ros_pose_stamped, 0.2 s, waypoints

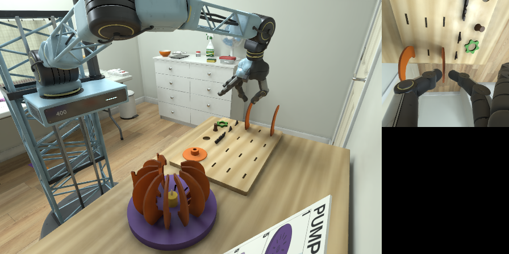R 633 516 168, -12 23 -97, -98 -17 8, 13, tips 0 -19 176, 30 119 162, 0 17 178, -30 125 157. Camera 1031 -283 475, -60 66 -46, 74 67 -1
pose: {position: {x: 0.6332, y: 0.5160, z: 0.1682}, orientation: {x: -0.755, y: 0.642, z: 0.120, w: 0.048}}
gripper: {position: 0.0126}
thumb: {thumb_x: 0.0000, thumb_y: -0.0192, thumb_z: 0.1758}
index: {index_x: 0.0303, index_y: 0.1188, index_z: 0.1621}
middle: {middle_x: 0.0000, middle_y: 0.0167, middle_z: 0.1784}
ring: {ring_x: -0.0303, ring_y: 0.1245, ring_z: 0.1569}

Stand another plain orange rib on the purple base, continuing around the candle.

pose: {position: {x: 0.6340, y: 0.5169, z: 0.1570}, orientation: {x: -0.753, y: 0.645, z: 0.120, w: 0.049}}
gripper: {position: 0.0145}
thumb: {thumb_x: 0.0000, thumb_y: -0.0184, thumb_z: 0.1761}
index: {index_x: 0.0303, index_y: 0.1244, index_z: 0.1565}
middle: {middle_x: 0.0000, middle_y: 0.0177, middle_z: 0.1784}
ring: {ring_x: -0.0303, ring_y: 0.1235, ring_z: 0.1585}
